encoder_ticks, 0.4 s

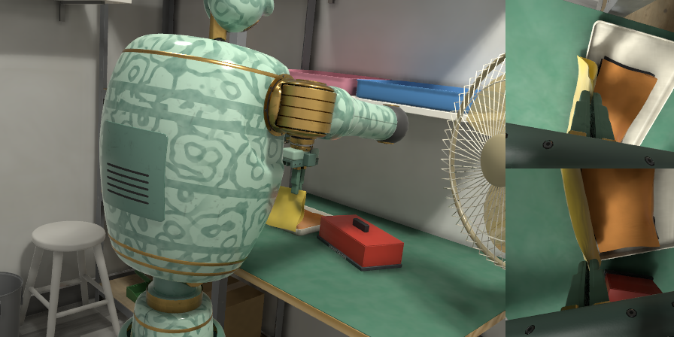R joints 92 13 -93 92 -129 102 -33, 470 -8 129, 0 1 -100, 99 -16 -1, 3. L joints 77 37 -72 99 113 -117 -2, 505 177 128, 0 -2 -100, 99 -17 0, 3. Torso joints 280. Base. Camera -811 -770 519, 79 57 -22, 60 -80 8
3097,2200,987,3096,578,3212,1667,3,2925,2474,1227,3176,3333,711,2024,3,280,0,0,2048

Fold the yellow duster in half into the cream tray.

3080,2192,979,3022,582,3178,1620,5,2910,2426,1236,3084,3287,731,1963,6,280,0,0,2048
